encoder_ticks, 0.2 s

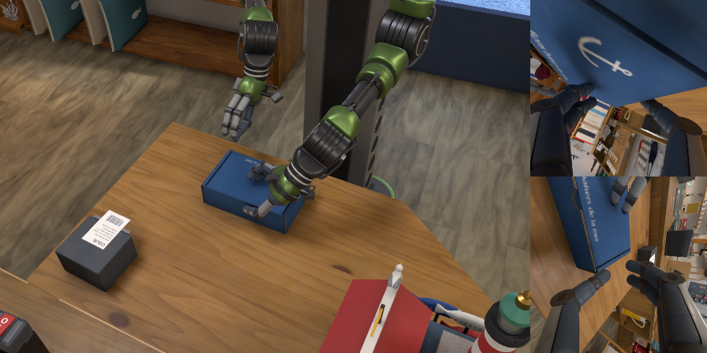R joints -32 -21 114 -9 -79 33, 435 -90 117, 83 0 -56, 56 0 83, 21, tips 0 -20 145, 12 18 147, -12 18 147. L joints -7 7 77 28 -49 -147, 551 20 72, -6 -74 -67, 92 23 -33, 62, tips 0 39 146, 12 -42 146, -12 -38 147. Torso joints 781. Base. Camera 1255 442 1014, -59 -33 -73, -46 89 -2
1680,1811,3344,1948,1145,2423,21,0,-20,145,12,18,147,-12,18,147,1968,2130,2927,2363,1494,371,62,0,39,146,12,-42,146,-12,-38,147,781,0,0,2048

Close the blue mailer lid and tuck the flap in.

1841,1794,3366,1985,1172,2261,22,0,-19,145,12,19,147,-12,18,147,1965,2120,2930,2365,1518,360,69,0,44,145,12,-43,147,-12,-42,147,781,0,0,2048
